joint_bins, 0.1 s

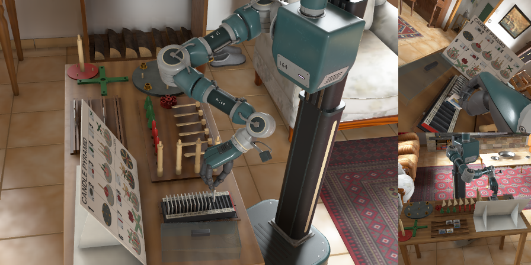R joints 74 8 -104 112 32 -109 125, 435 81 113, 13 -4 -99, 93 -35 14, 0, tips 15 38 124, 24 53 126, 7 52 125, -10 43 56, -22 42 51. Torso joints 707. Base. Camera 1134 878 1155, -48 -61 -63, -81 59 5

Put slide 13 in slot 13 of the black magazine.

126 128 126 126 125 130 128 0 129 128 129 128 128 128 128 128 128 128 128 128 128 128 128 128 128 128 128
